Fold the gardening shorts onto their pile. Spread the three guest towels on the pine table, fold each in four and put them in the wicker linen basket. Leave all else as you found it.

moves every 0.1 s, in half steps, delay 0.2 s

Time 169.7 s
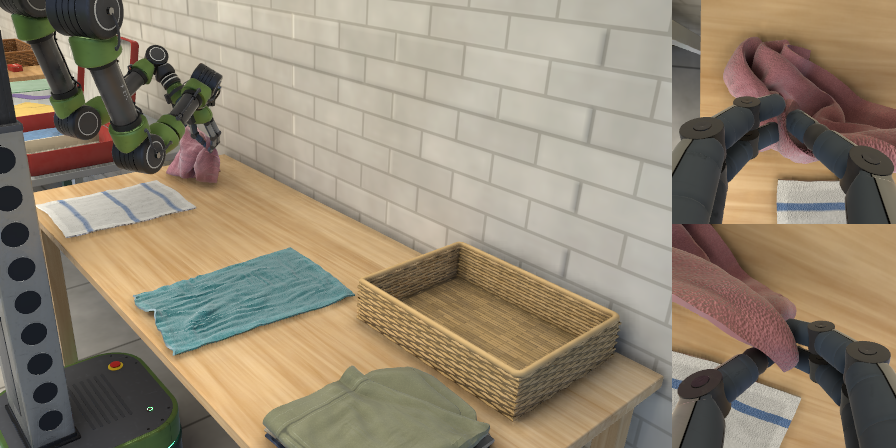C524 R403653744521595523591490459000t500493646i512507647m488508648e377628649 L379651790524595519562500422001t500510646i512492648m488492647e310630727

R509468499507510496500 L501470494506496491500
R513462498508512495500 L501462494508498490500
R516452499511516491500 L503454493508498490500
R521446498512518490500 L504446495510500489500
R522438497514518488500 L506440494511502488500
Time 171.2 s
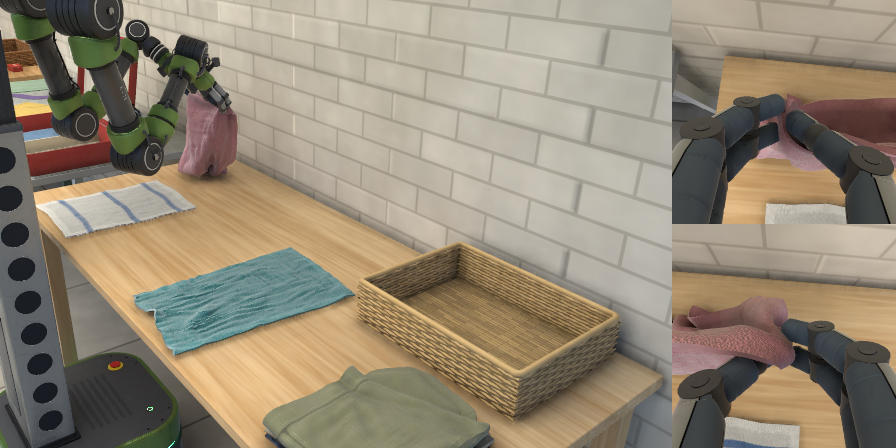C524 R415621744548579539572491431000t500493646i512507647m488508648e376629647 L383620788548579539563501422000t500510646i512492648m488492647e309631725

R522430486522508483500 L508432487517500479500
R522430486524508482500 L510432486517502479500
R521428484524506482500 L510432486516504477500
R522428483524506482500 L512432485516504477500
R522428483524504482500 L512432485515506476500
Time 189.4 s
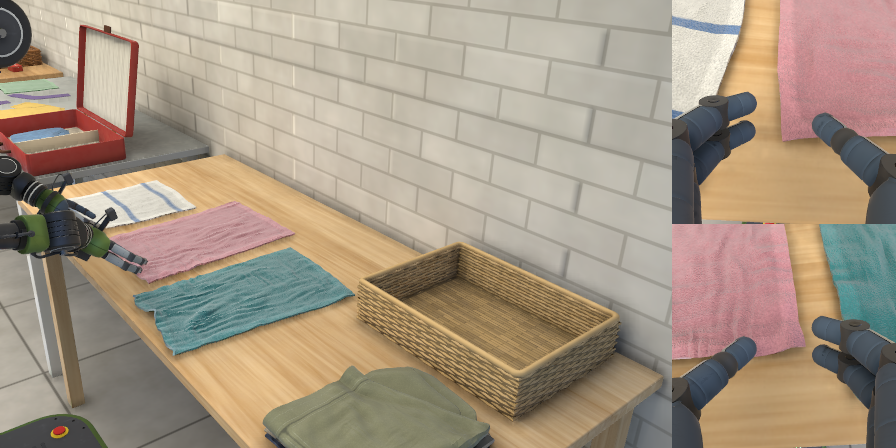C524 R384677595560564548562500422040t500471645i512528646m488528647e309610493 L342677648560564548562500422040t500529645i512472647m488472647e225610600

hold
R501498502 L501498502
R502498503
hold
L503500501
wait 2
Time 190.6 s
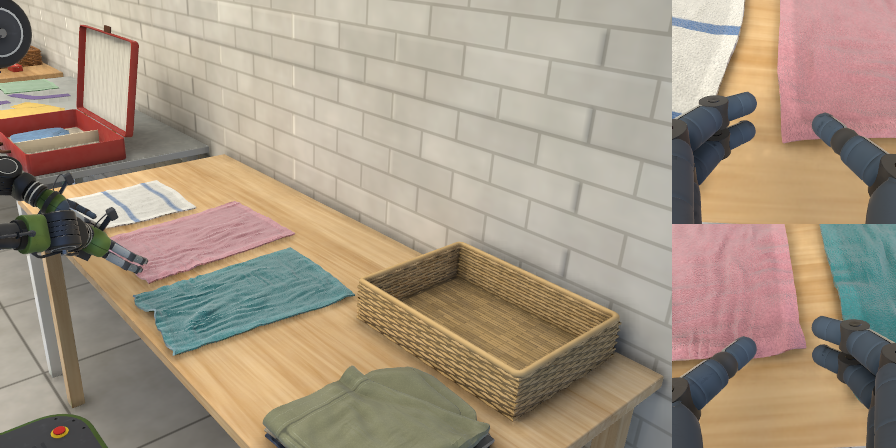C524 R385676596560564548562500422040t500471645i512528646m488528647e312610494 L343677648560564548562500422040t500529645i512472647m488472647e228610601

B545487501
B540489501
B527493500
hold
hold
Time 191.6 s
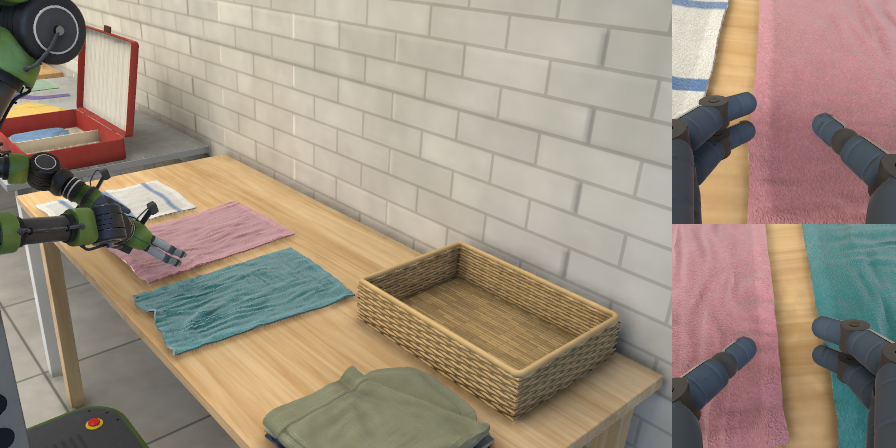C524 R405676604560564548563500422040t500471645i512528646m488528647e332610502 L362676657560564548562500422040t500529645i512472647m488472647e247610609

hold
hold
hold
hold
hold
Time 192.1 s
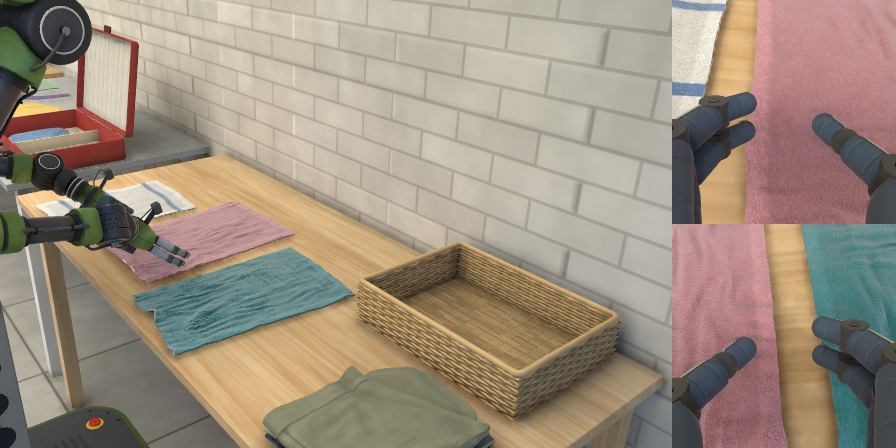C524 R406677605560564548563500422040t500471645i512528646m488528647e332610503 L364677657560564548562500422040t500529645i512472647m488472647e247610609

hold
R501494502 L501494502
R500484500e501486502 L500484500e501486502
R500468500e501470502 L500468500e501470502
R500452500e501454502 L500452500e499454503
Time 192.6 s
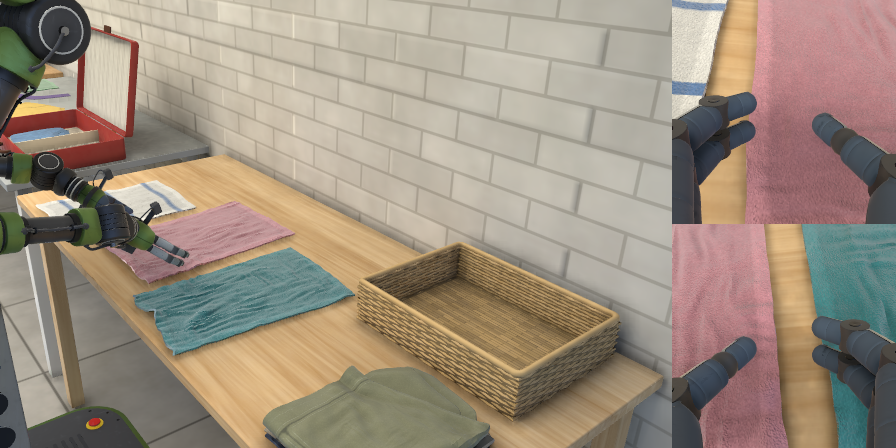C524 R406676605560564548563500422040t500471645i512528646m488528647e332610503 L364676657560564548562500422040t500529645i512472647m488472647e247610609

R501440502e500448500 L500440500e498448501
R501434502e499446498 L503434501e498446501
R500438500e500446500 L503438501e498446501
R500440500e500446500 L503440501e500446500
R501442502e502446499 L500442500e500446500
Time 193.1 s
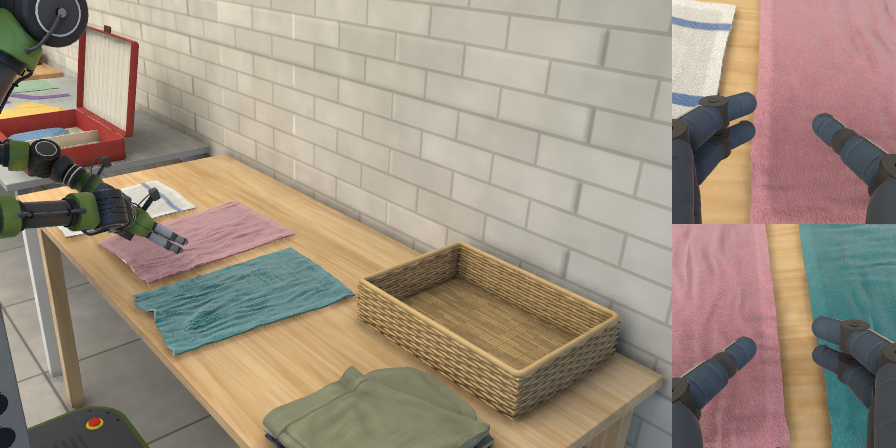C524 R406667605560564548563500422040t500471645i512528646m488528647e332601502 L364667657560564548562500422040t500529645i512472647m488472647e247601609

R501444502e503448501 L500444500e500446500
R501446502e503448501 L500446500e501448502
R501446502e501448502 L501446502e501448502
R501444502e501448502 L503446501e501448502
R500446500e501448502 L501446502e501448502
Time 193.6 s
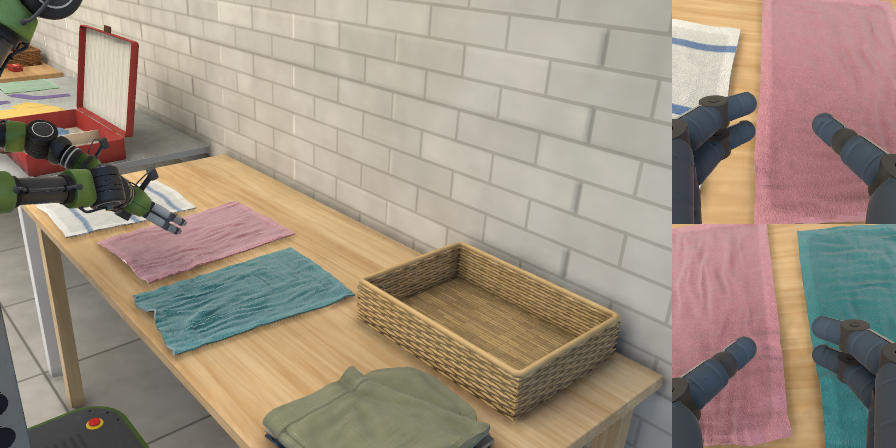C524 R406654605560564548563500422040t500471645i512528646m488528647e332587502 L364654657560564548562500422040t500529645i512472647m488472647e247588609

R500446500e500448500 L500446500e501448502
R500446500e500448500 L500446500e501448502
R501452502e501450502 L500452500e501450502
R501462502e503456505 L503462501e505456504
L503478501
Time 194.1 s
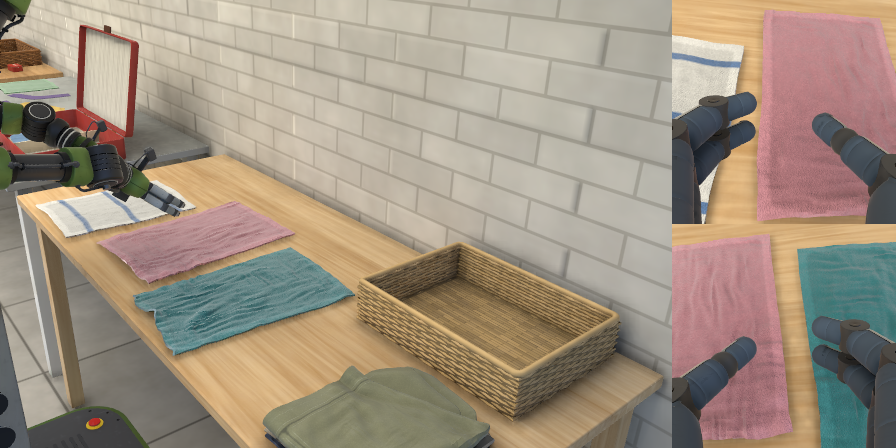C524 R406643605560564548563500422040t500471645i512528646m488528647e332576502 L364643657560564548562500422040t500529645i512472647m488472647e247576609

hold
hold
hold
R502500503497498499500t500497500i500502500m500502500 L502500503501502502500t500502500i500497500m500498500
R504504507494496499500 L503504505502504506500
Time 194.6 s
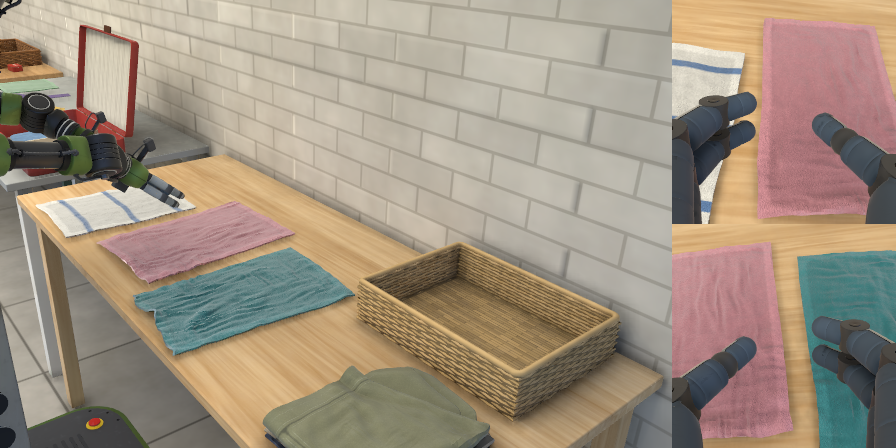C524 R406639605560564548563500422040t500471645i512528646m488528647e332573503 L364639657560564548562500422040t500529645i512472647m488472647e247573609

R508508512490492499500m500502500 L508508509502506511500
R510512515488488500500t500499500 L511512510502508513500i500499500
R512514518484486501500i500501500m500501500 L513516513503512515500
R513518520481484500500 L514518515502514518500
R513522523478482500500 L515522516503516519500
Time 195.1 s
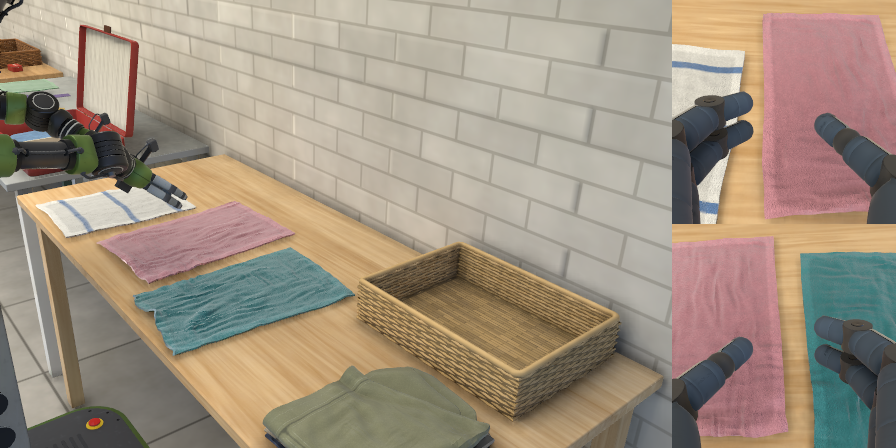C524 R407641607558567547566496425044t500468645i512530646m488530647e333575505 L365641658558567547559505419044t500531645i512470647m488470647e250575608

R514526525476478499500 L517524518503518522500
R515528526474476500500 L518528520504520524500
R516528528472476501500 L519528521503522527500
R519528528472476501500 L519530521501522528500
R519530528471474503500 L519530521500524529500
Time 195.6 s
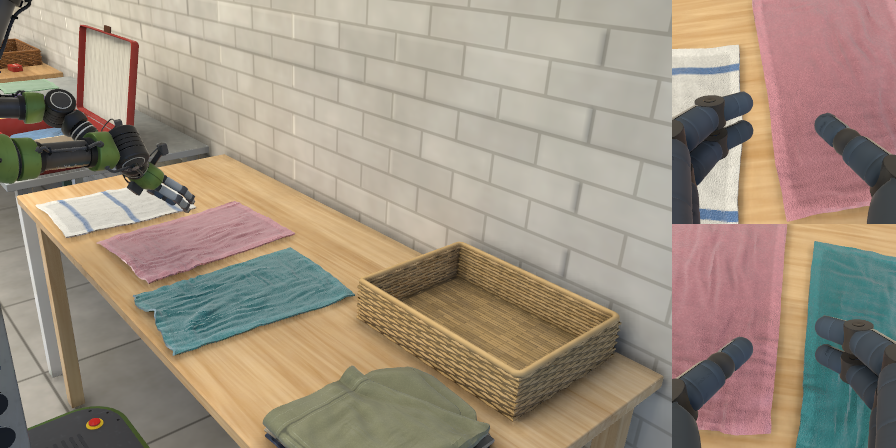C524 R410648612550575543578483439045t500468645i512530646m488530647e341583514 L369648662553575540545516412044t500531645i512470647m488470647e262582609

R519530528471472503500 L520530520500524529500
R518530527470472505500 L520530520500526529500
R518530527470472505500 L519530518501526528500
R518530527470472505500 L519530518500526529500
R516530525472472504500 L519530518500528529500
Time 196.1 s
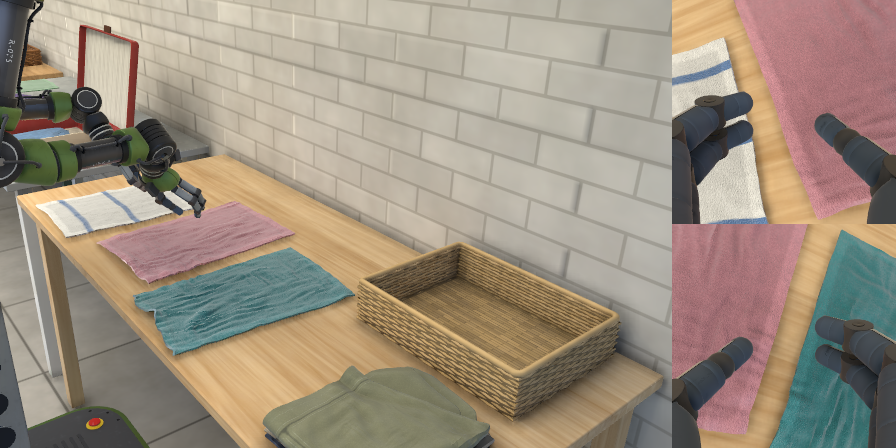C524 R413654617542583536587475458045t500468645i512530646m488530647e349589523 L372654666544584533526523406044t500531645i512470647m488470647e272588615

R516530525473470506500 L519530518499528527500
R515530523473470506500 L518530520498528525500
R515530523474468505500 L517530518499528524500
R515530523476468506500 L518530517498530523500
R517530522477468508500 L518530517498532523500
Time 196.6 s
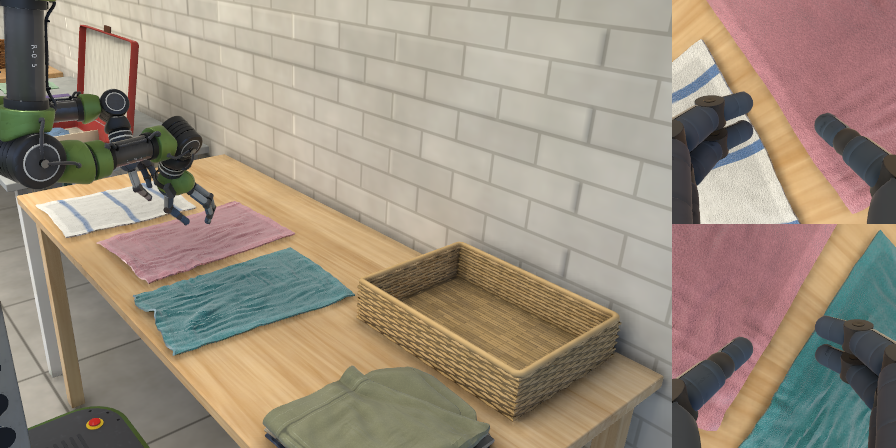C524 R417662623531592525595472486045t500468645i512530646m488530647e363595539 L376662670531592524500526403044t500531645i512470647m488470647e288594626

R517530522478468507500 L518530517495532522500
R518532520478466507500 L518530517495532522500
R516532521479466509500 L517532515497532521500
R518532520482464509500 L517532515496532519500
R516530521482464509500 L516532513496532519500
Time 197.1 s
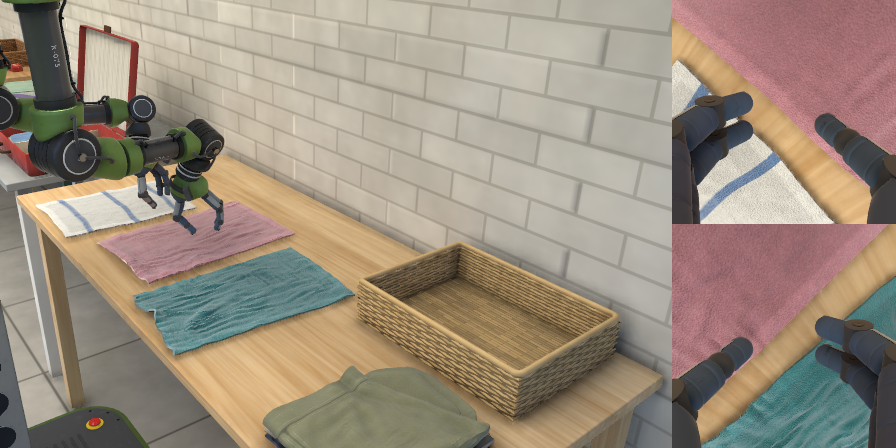C524 R421670628521597516596477514045t500468645i512530646m488530647e374596553 L380670674521596516473521406044t500531645i512470647m488470647e302596636

R515530519484466508500 L517530515495532518500
R515530519485466510500 L516532513494532516500
R517532518485466510500 L517532515494532516500
R517530518487468509500 L514530515494530513500
R514528515488470508500 L513528513494530513500
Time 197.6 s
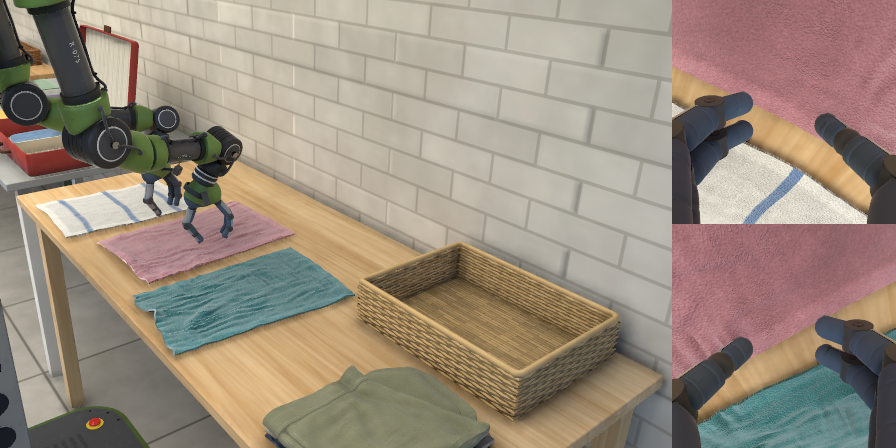C524 R424677632511599508590487541045t500468645i512530646m488530647e385594568 L384677677511599508449513415044t500531645i512470647m488470647e316595644

R512526514489470509500 L512526511493528512500
R512524511491472508500 L511522510493526512500
R511520510493476507500 L511520510495524511500
R507516507494480506500 L510518508496522508500
R506512506496482505500 L508514504497518507500
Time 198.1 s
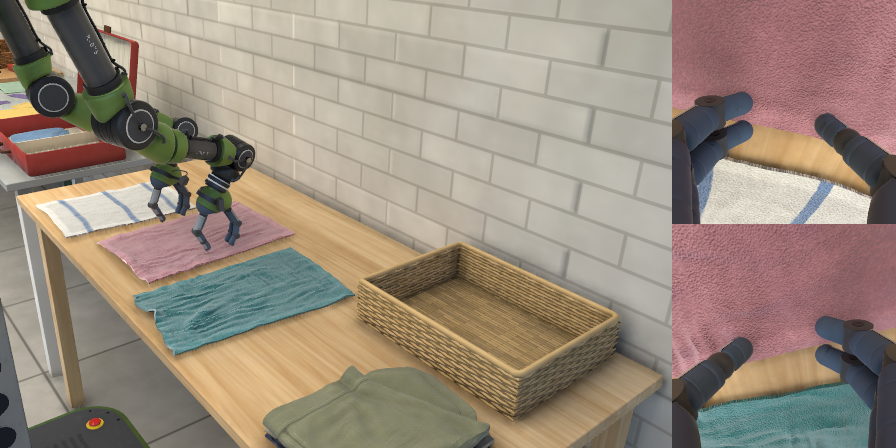C524 R427684635503600502580496560045t500468645i512530646m488530647e394588581 L387684680503600502432504426044t500531645i512470647m488470647e328591651

R505510504496486505500 L505508504496514505500
L501504502
hold
R499496498500498500500
hold
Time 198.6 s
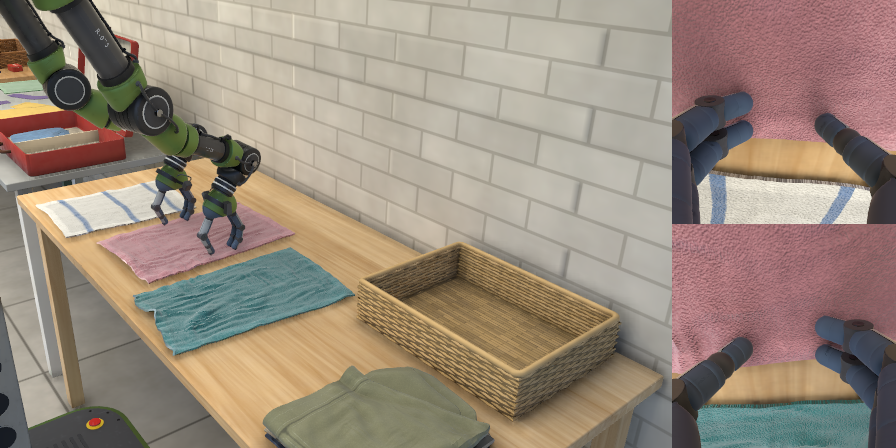C524 R428686636500600500575500567045t500468645i512530646m488530647e398584588 L388686681500600500426500433044t500531645i512470647m488470647e335589654

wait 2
L499496498
R496496498
R495494496 L498494497
hold
R497494495
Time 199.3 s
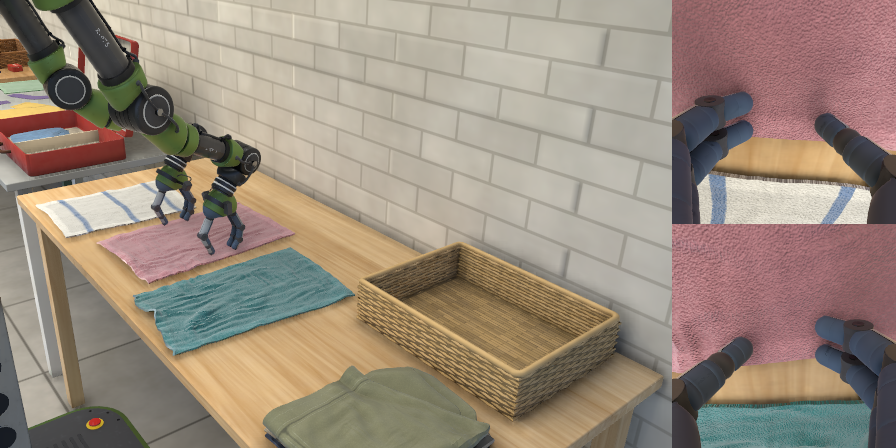C524 R428686636500600500574500567045t500468645i512530646m488530647e399584588 L388686681500600500426500433044t500531645i512470647m488470647e335589655

hold
hold
hold
R499498498 L499498498
L499500498
R499500498 L499502498
